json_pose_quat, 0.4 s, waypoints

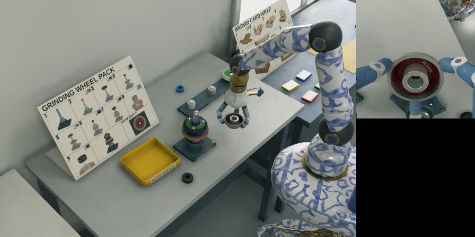R 414 -70 956, 0 0 -100, -6 100 0, 69, tips 0 -43 146, 37 21 146, -36 21 146. Base. Camera 155 1184 2140, 26 -68 -68, -93 -36 0
{"arm": {"position": [0.414, -0.070, 0.956], "rotation": [0.001, -0.030, 1.000, 0.001], "gripper": 0.069, "thumb": [0.000, -0.043, 0.146], "index": [0.037, 0.021, 0.146], "middle": [-0.036, 0.021, 0.146]}, "base": [0.000, 0.000, 0.000]}

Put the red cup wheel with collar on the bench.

{"arm": {"position": [0.414, -0.069, 0.885], "rotation": [0.002, -0.030, 1.000, 0.000], "gripper": 0.054, "thumb": [0.000, -0.027, 0.143], "index": [0.018, 0.009, 0.140], "middle": [-0.017, 0.009, 0.140]}}
